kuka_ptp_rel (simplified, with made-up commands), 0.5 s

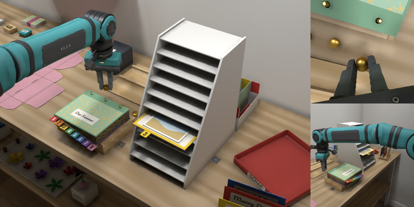R joints 2 26 74 0 80 -23, 913 -35 73, -1 0 -100, -34 94 0, 20. Base. Camera -3 -709 884, 69 37 -62, 46 -89 -2

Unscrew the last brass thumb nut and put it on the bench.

PTP_REL {A1 -0.02, A2 0.72, A3 2.99, A4 -0.16, A5 -3.73, A6 3.65}
GRIP(0.0)
